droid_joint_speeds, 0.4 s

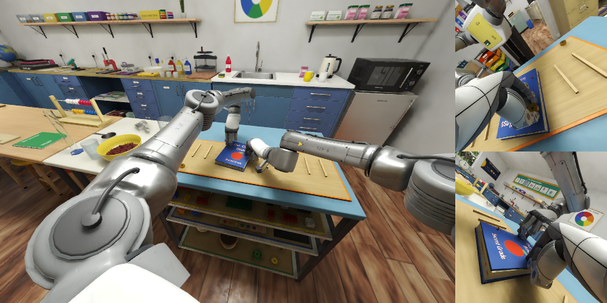R joints 96 8 -92 63 -140 7 -116, 632 347 41, 23 50 -83, 35 75 55, 0, tips 22 48 87, 18 54 135, 6 47 81, -11 36 72. L joints 85 50 -93 34 130 -114 -147, 658 469 49, 1 -1 -100, 86 52 1, 15, tips 16 -34 134, 25 -65 135, 7 -65 135, -11 -47 60. Torso joints 574. Base. Camera 121 55 488, 63 50 -59, 62 -78 0

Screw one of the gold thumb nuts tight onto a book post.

[-0.01, 0.00, 0.01, 0.00, -0.01, 0.01, -0.01, 1.00, 0.000, 0.000, 0.000, 0.000, 0.000, 0.000, 0.000, 0.000, 0.000, 0.000, 0.000, 0.000, 0.09, -0.01, -0.28, 0.19, -0.03, 0.03, -0.44, 1.00, 0.000, 0.001, 0.000, 0.002, -0.003, 0.000, -0.002, -0.004, 0.000, 0.000, 0.000, 0.000, 0.004, 0.000, 0.000, 0.000]
